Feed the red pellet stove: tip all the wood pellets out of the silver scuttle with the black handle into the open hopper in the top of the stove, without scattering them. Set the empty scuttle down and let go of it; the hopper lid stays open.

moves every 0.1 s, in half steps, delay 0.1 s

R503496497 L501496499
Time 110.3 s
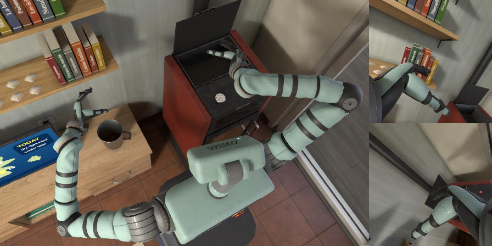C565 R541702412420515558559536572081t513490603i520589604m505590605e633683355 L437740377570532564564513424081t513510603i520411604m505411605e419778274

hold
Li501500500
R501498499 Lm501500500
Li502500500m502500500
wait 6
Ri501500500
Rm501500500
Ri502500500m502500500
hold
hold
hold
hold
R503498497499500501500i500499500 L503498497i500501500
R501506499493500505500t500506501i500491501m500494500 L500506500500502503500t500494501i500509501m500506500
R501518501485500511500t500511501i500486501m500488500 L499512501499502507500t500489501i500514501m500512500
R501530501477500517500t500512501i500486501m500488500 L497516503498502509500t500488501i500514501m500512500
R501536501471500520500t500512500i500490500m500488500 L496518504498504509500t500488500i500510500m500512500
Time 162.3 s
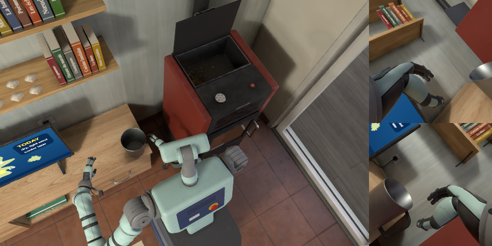C565 R487894397466579551440440554050t512508605i520571605m505570605e588891358 L409879358511574567510566426050t512492604i520429605m505430605e438867247

done
